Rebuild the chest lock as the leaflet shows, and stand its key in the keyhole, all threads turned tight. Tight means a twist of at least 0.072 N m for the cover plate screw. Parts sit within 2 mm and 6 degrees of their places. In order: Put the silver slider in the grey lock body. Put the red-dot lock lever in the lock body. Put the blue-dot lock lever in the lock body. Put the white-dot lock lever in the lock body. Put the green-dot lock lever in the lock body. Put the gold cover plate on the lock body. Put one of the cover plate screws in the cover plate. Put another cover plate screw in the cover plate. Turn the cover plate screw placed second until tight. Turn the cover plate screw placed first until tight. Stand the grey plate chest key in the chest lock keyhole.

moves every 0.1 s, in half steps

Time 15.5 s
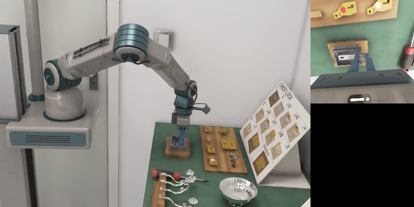C524 R534683577500600500493500400017e485572526

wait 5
R500502500
R500506500
R500510500
R500510500
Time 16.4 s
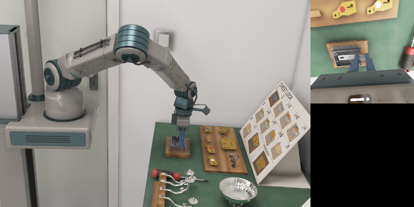C524 R533684577500600500493500400017e486572526

R500510500
R500510500
R500512500
R500500500
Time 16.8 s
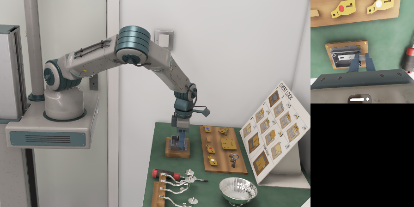C524 R534686577500600500493500400017e487573526

hold
hold
hold
hold
hold
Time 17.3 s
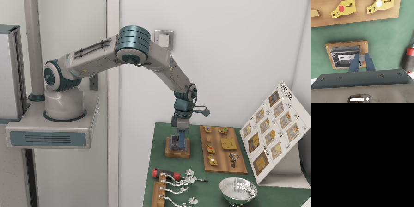C524 R534686577500600500493500400017e486573526

R500492500
R500486500
R500486500
R500490500
